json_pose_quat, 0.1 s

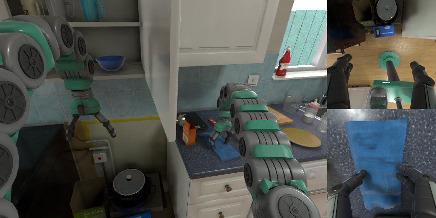R 770 -366 924, -1 1 -100, -26 97 1, 66, tips 0 -42 146, 12 41 147, -12 41 147. L 559 214 1161, 0 0 -100, 0 -100 0, 126, tips 0 75 145, 12 -74 147, -12 -74 147. Camera 41 -6 1521, 89 -6 -46, -7 -100 0
{"right": {"position": [0.770, -0.366, 0.924], "rotation": [0.004, 0.130, -0.991, -0.004], "gripper": 0.066, "thumb": [0.000, -0.042, 0.146], "index": [0.012, 0.041, 0.147], "middle": [-0.012, 0.041, 0.147]}, "left": {"position": [0.559, 0.214, 1.161], "rotation": [0.000, -1.000, 0.000, 0.000], "gripper": 0.126, "thumb": [0.000, 0.075, 0.145], "index": [0.012, -0.074, 0.147], "middle": [-0.012, -0.074, 0.147]}}

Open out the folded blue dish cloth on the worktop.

{"right": {"position": [0.769, -0.361, 0.916], "rotation": [-0.001, 0.122, -0.993, -0.003]}}
